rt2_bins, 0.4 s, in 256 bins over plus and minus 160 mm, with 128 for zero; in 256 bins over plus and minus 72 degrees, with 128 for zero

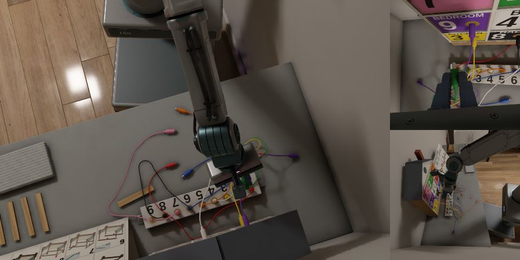R 624 271 255, 29 32 -90, 41 -89 -18, 11. Camera 726 166 1309, -21 -1 -98, -3 100 -1

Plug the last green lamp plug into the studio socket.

0 164 65 153 118 119 120 255
